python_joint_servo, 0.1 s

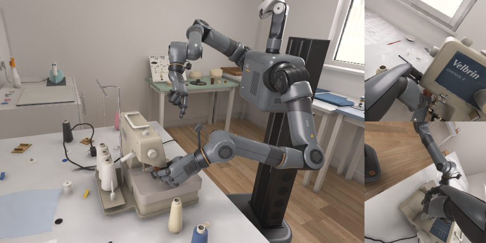R joints 114 33 -92 96 116 -49 -44, 516 144 1000, 41 -12 -91, -42 86 -30, 0, tips 35 77 95, 30 110 121, 6 40 65, -13 38 60. L joints -11 33 9 116 32 -48 85, 571 402 864, 62 -60 -51, -59 -78 21, 6, tips 14 -30 123, 25 -60 125, 6 -45 63, -14 -43 56. Torso joints 595. Base. Camera 605 1051 1312, -14 -91 -38, -99 12 6
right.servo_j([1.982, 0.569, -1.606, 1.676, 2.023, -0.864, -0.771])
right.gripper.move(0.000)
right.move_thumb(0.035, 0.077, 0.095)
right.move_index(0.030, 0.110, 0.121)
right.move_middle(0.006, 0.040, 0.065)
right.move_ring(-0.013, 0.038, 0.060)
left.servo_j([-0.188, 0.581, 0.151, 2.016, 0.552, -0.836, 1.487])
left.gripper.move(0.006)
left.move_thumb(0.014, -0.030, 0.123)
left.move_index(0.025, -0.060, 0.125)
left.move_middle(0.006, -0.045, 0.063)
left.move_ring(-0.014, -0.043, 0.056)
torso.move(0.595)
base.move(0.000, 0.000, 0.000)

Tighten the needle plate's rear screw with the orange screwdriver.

right.servo_j([1.981, 0.569, -1.606, 1.674, 2.024, -0.864, -0.773])
right.move_thumb(0.035, 0.077, 0.094)
right.move_index(0.029, 0.110, 0.120)
left.servo_j([-0.182, 0.514, 0.140, 2.029, 0.422, -0.860, 1.558])
left.gripper.move(0.000)
left.move_thumb(0.020, -0.053, 0.115)
left.move_index(0.023, -0.039, 0.115)
left.move_ring(-0.013, -0.042, 0.057)
